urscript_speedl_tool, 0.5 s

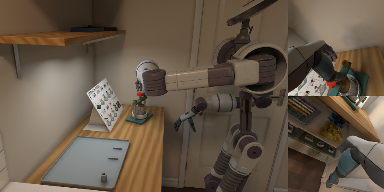R 359 802 1594, 10 99 5, -97 8 23, 119, tips 21 -14 152, 30 130 154, 6 130 155. L -1 486 1592, -5 99 10, 40 11 -91, 60, tips 28 -19 154, 30 -99 154, 6 -100 154. Base. Camera 1555, 1 31 95, 100 -3 0

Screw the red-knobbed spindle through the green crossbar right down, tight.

speedl(in_tool([0.000, 0.000, 0.000, 0.00, 0.00, 0.00]), a=5) # right
rq_move(0) # right
set_thumb([0.000, 0.000, 0.000]) # right
set_index([0.000, 0.000, 0.000]) # right
set_middle([0.000, 0.000, 0.000]) # right
speedl(in_tool([-0.065, 0.059, -0.003, -0.08, -0.01, -0.05]), a=5) # left
rq_move(114) # left
set_thumb([-0.009, 0.002, -0.001]) # left
set_index([0.000, 0.000, 0.000]) # left
set_middle([0.000, 0.000, 0.000]) # left
set_base([0.000, 0.000, 0.000])
